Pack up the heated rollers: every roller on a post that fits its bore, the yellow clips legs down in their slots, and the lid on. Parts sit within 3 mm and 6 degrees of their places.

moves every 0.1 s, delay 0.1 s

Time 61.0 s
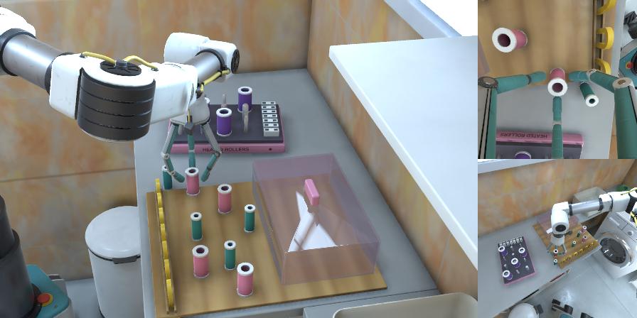C536 R474699516500600500410500543039t500475700i522513699m477513700e455603432

Rt500506500i496497500m504497500
Rt500506500i496497500m504497500
Rt500506500i496497500m504497500
Rt500501500i499500500m505498500
Rt500504498i496498498m505498498
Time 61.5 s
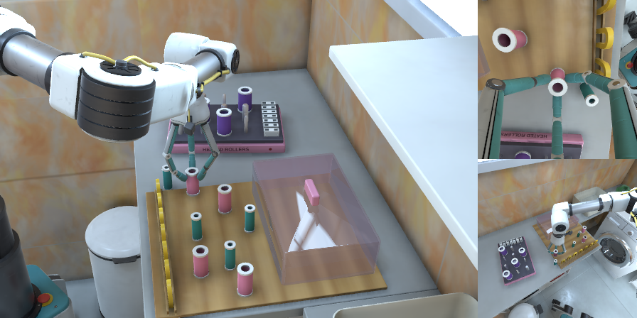C536 R474699516500600500410500543026t500482700i518510700m482510700e455603432

Rt500508497i490494497m509495497
Rt500513496i485491495m513492495
R498493500t500511496m513491495
R498482501
R500468508
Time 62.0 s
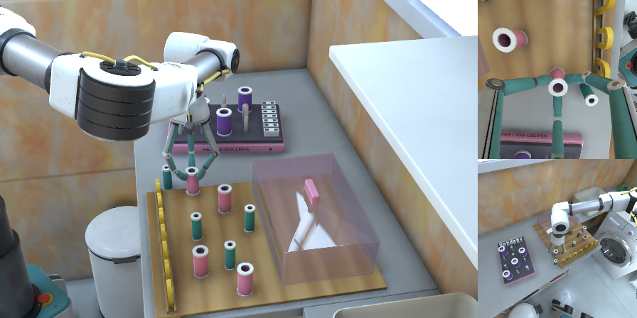C536 R474698516500600500410500543024t500483699i516510699m483510699e455603432

R503458519
R507458533
R511464547
R513472556e530513547
R514477561
